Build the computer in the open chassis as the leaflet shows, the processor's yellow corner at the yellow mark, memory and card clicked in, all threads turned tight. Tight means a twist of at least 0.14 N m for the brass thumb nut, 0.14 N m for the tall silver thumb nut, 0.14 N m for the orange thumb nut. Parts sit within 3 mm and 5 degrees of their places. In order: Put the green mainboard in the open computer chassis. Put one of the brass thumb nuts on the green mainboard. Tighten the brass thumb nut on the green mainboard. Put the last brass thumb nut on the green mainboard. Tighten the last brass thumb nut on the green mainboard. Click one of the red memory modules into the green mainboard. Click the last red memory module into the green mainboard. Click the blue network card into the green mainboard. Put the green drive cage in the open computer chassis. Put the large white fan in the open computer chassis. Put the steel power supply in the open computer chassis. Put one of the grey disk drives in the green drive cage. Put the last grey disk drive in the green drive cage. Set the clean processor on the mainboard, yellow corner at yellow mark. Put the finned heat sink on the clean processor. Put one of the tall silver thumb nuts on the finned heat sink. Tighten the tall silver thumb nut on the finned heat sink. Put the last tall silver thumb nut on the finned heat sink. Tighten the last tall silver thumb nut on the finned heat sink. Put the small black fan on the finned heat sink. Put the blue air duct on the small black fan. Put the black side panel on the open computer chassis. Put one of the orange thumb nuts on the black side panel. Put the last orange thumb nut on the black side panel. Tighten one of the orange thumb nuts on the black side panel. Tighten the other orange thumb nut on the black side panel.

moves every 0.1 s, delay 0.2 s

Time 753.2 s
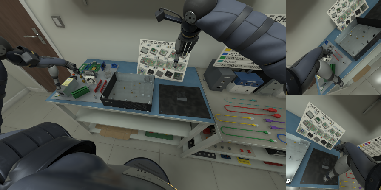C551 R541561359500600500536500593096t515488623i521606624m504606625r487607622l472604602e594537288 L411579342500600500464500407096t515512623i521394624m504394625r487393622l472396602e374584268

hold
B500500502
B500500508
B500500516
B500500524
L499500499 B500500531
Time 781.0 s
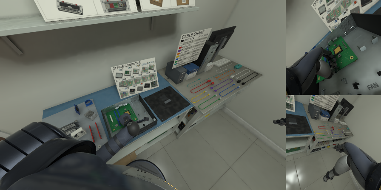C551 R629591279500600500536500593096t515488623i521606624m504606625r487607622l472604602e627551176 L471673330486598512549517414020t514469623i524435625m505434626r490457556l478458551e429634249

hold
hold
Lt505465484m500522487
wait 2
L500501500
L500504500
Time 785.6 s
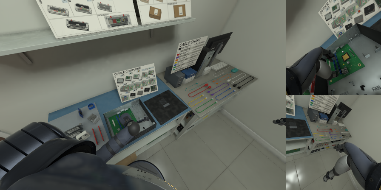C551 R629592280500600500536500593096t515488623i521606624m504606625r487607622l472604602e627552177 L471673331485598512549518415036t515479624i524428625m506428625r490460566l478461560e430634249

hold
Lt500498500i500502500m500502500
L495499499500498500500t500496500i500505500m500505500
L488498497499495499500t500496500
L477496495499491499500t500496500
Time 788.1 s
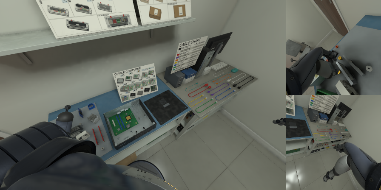C551 R629591279500600500536500593096t515488623i521606624m504606625r487607622l472604602e627552177 L363672305500600499593500538025t515473624i524433626m506433626r490460566l478461560e413626239

L481506495501493500500
L491503497500497500500
L497500499
hold
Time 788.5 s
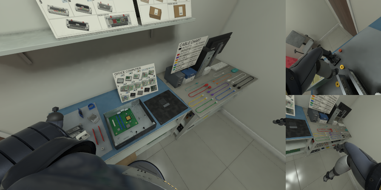C551 R629591279500600500536500593096t515488623i521606624m504606625r487607622l472604602e627552177 L354674303501600500587499549025t515473624i524433626m506433626r490460566l478461560e411626243

hold
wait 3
L500502500
L500505500500500501500
L500511500
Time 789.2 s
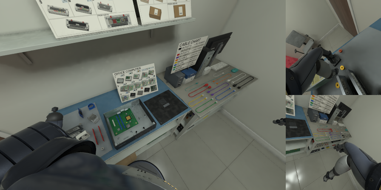C551 R629591279500600500536500593096t515488623i521606624m504606625r487607622l472604602e627552177 L354675303501600500587499549025t515473624i524433626m506433626r490460566l478461560e411626243

L500517500
L501523501
L501526500
L500524500
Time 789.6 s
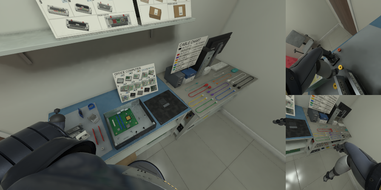C551 R629591279500600500536500593096t515488623i521606624m504606625r487607622l472604602e627552177 L354682303500600500587500549025t515473624i524433626m506433626r490460566l478461560e413627244

L500520500
L500514500e500500501
L500508499
hold
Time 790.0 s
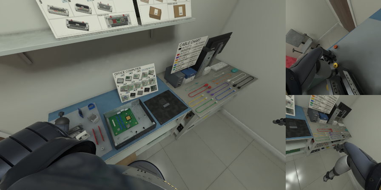C551 R629591279500600500536500593096t515488623i521606624m504606625r487607622l472604602e627552177 L354691303500600500587500549025t515473624i524433626m506433626r490460566l478461560e414628245

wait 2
Lt500495500i500506500m500506500
hold
L500500500t500495500i500506500m500506500
Lt500496499i500504499m500503499l501500499
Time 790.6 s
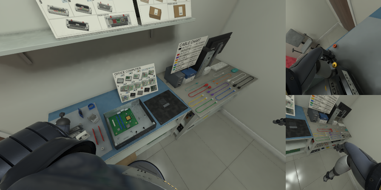C551 R629591279500600500536500593096t515488623i521606624m504606625r487607622l472604602e627552177 L354691303500600500587500549020t515471624i524436626m506436626r490460566l478461560e414628245

Lt501485495i499508497m500507496r500500498l501500498
Lt502476491i498512495m499511494r500500497l501500497
Lt502479492i498510496m499510495
Lm499510496r500500497l501500497
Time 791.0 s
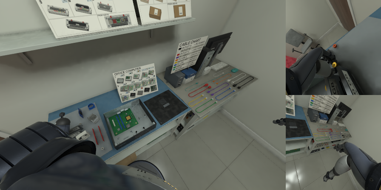C551 R629591279500600500536500593096t515488623i521606624m504606625r487607622l472604602e627552177 L354691303500600500587500549012t515467624i524441625m507439625r490460565l479461559e414628245

Lr500500497
Lt503481493l500500498
L500498500t502482494r500500497l500500498
L500496500t502484494i499508497m500509496l500500498
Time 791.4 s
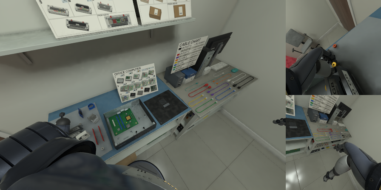C551 R629591279500600500536500593096t515488623i521606624m504606625r487607622l472604602e627552177 L354691303500600500587500549011t515466623i523441625m506439625r490460561l479461555e414628245

L500490500t502485495r500499497l500499498
L500482500t502486496i499507498m500508497l500499498
L500472502500501500500t502487496i498506498m500507497r500499498
L500465506500503500500r500499498l500499499
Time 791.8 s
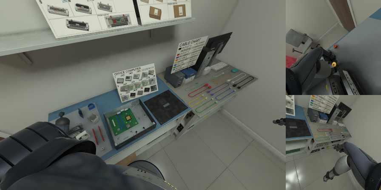C551 R629591279500600500536500593096t515488623i521606624m504606625r487607622l472604602e627552177 L354688303500600500587500549011t515466624i524441625m506440625r490460558l479460553e414628244

L499463514500508500500t501488496i499505498m500506497l500499499
L498467524500515500500t501489497m500506498r499499499e482490501
L500475535500522500500r499498499l500499499e479489505
L503484544500528500500t501487496i499506498e480489509
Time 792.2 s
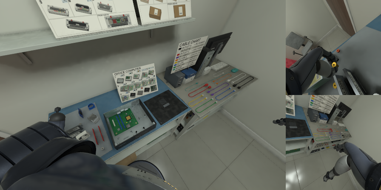C551 R629591279500600500536500593096t515488623i521606624m504606625r487607622l472604602e627552177 L353673308500600500591500541012t515467624i524441625m506439625r490459556l478459551e409625244

L507491549500532500500
L512496551500533500500
L517498550500533500500t502489496i499505498
L522498549501533500500e485490514
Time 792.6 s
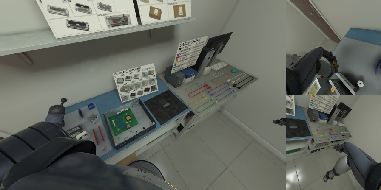C551 R629591279500600500536500593096t515488623i521606624m504606625r487607622l472604602e627552177 L355667327499600500600501500012t515467624i524441625m506439625r490457556l478458551e401620249

L527498546501533499500t502490497i499505499
L531499542501534499500t501486496i498506499m500507497
L536499539501534500500t502483495i498508498m500509496
L540499536501534500500
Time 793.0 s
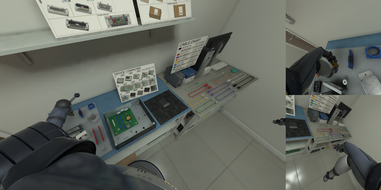C551 R629591279500600500536500593096t515488623i521606624m504606625r487607622l472604602e627552177 L366666347500600499588500452012t515467624i524441625m506439625r490457556l478458551e395616255

L544498531501534499500t501486495i499507497m500507496e487487513
L547498525500534499500t501490497i499505498m499506498e487485513
L549499520500534499500t500492497i499504498m499504498e488485513
L551499515501534499500m500505498e488485513
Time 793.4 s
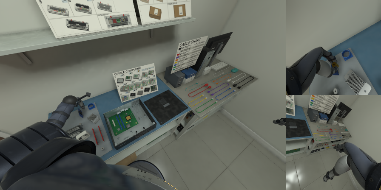C551 R629591279500600500536500593096t515488623i521606624m504606625r487607622l472604602e627552177 L383666362499600499553500415012t515467624i524441625m507439625r490457556l478458551e390611261

L552499508501535499500i499504499m500505498
L553498502500536499500t502487496i499506498m500507497
L553498496500536499500t502481494i499509498m499510496
L552498490501536499500t502481493i499509497
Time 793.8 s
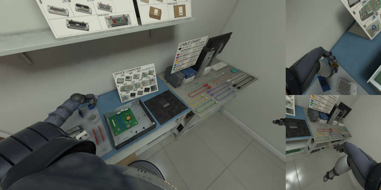C551 R629591279500600500536500593096t515488623i521606624m504606625r487607622l472604602e627552177 L405666367499600500504500400012t515467624i523441625m506439625r490457556l478458551e384604267

L551499483500537499500
L548499477500538499500t502484495i498508497m500509496
L544500472500538499500t502487496i498507498m500508497
L539503466500538499500t502488497i498506498m500507497e496487511
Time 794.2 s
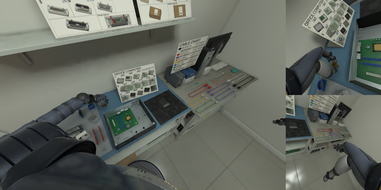C551 R629591279500600500536500593096t515488623i521606624m504606625r487607622l472604602e627552177 L427665362499600500451499413011t515466623i524441625m506440625r490457556l478458551e379594274

L534505461500538499500t501490497i499505498m500506498e499494507
L529507457499539499500t501491497i499504498m500505498e500499504
L522508455499539499500t501493498i500503499m500504498
L515509454499539499500t501494498
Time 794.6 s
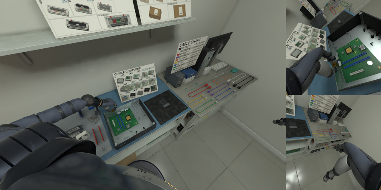C551 R629591279500600500536500593096t515488623i521606624m504606625r487607622l472604602e627552177 L443667347499600501412499453012t515467624i523441625m506440625r490457556l478458551e378590278

L508510454500537499500t501491498i499504499m500505498
L503513457500535499500t501489497i499505499m500506498
L499518463499530500500t501487496i499506498
L498524473499522500500t501488496
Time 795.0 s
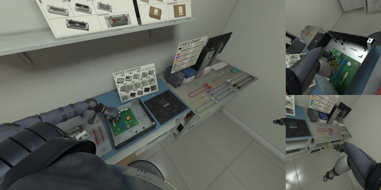C551 R629591279500600500536500593096t515488623i521606624m504606625r487607622l472604602e627552177 L449671327499600501400499508012t515467624i524441625m506439625r490457556l478458551e378591277

L497527484499514500500t501491497i499505498
L498526492499507500500t501492498i499503499m500505498
L500520497t501493498
L500512499t501492498
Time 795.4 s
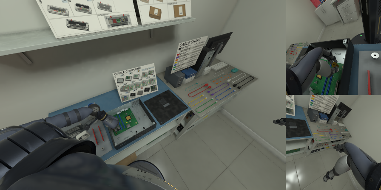C551 R629591279500600500536500593096t515488623i521606624m504606625r487607622l472604602e627552177 L448681317500600501407500536012t515467624i524441625m506439625r490457556l478458551e382597276

L500506501
L500502500
hold
hold
